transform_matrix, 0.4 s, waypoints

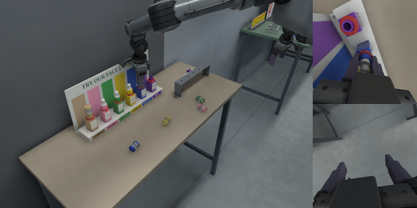R 299 -237 933, 19 -6 -98, 25 -96 11, 94. L 373 576 930, 0 0 -100, -99 11 0, 29. Base. Camera -647 919 1611, 73 -31 -60, -39 -92 0
right matrix: 0.948 0.254 0.191 0.299 0.270 -0.961 -0.060 -0.237 0.168 0.109 -0.980 0.933; gripper: 0.094
left matrix: -0.106 -0.994 0.001 0.373 -0.994 0.106 0.002 0.576 -0.002 -0.001 -1.000 0.930; gripper: 0.029
base: 0.000 0.000 0.000

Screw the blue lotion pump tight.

right matrix: 0.948 0.254 0.191 0.299 0.270 -0.961 -0.060 -0.238 0.168 0.109 -0.980 0.933
left matrix: -0.112 -0.994 0.001 0.373 -0.994 0.112 0.001 0.576 -0.001 -0.001 -1.000 0.930; gripper: 0.042
